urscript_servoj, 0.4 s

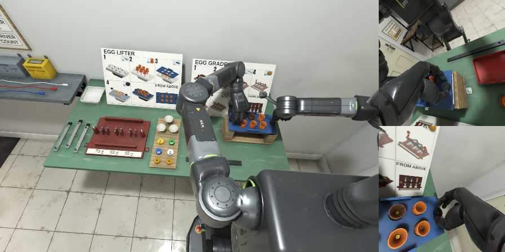R joints 94 24 -106 106 58 -95 124, 477 -105 132, 1 1 -100, 76 -65 0, 29, tips 15 25 124, 24 69 125, 6 70 125, -10 40 66, -22 39 59. L joints 89 17 -100 57 128 -98 -118, 475 97 133, 0 -1 -100, 92 40 0, 30, tips 15 -25 124, 23 -69 125, 6 -70 125, -10 -40 66, -22 -39 59. Torso joints 358. Base. Camera -103 303 842, 58 0 -81, 6 -100 4
servoj([1.6453, 0.4157, -1.8422, 1.8428, 1.0190, -1.6656, 2.1721]) # right
rq_move(177) # right
set_thumb([0.015, 0.025, 0.124]) # right
set_index([0.024, 0.069, 0.125]) # right
set_middle([0.006, 0.070, 0.125]) # right
set_ring([-0.010, 0.040, 0.066]) # right
set_little([-0.022, 0.039, 0.059]) # right
servoj([1.5536, 0.3006, -1.7455, 0.9936, 2.2283, -1.7017, -2.0578]) # left
rq_move(176) # left
set_thumb([0.015, -0.025, 0.124]) # left
set_index([0.023, -0.069, 0.125]) # left
set_middle([0.006, -0.070, 0.125]) # left
set_ring([-0.010, -0.040, 0.066]) # left
set_little([-0.022, -0.039, 0.059]) # left
set_torso([0.358])
set_base([0.000, 0.000, 0.0000])

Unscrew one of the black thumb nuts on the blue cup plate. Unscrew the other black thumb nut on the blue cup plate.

servoj([1.6638, 0.1749, -1.9165, 1.4080, 1.5010, -1.8676, 2.8077]) # right
set_index([0.024, 0.068, 0.125]) # right
set_ring([-0.010, 0.040, 0.065]) # right
servoj([1.5866, 0.0880, -1.8693, 0.9202, 1.9578, -1.9578, -2.8105]) # left
rq_move(177) # left
set_thumb([0.016, -0.024, 0.124]) # left
set_ring([-0.010, -0.040, 0.065]) # left
set_little([-0.022, -0.040, 0.059]) # left
set_torso([0.359])
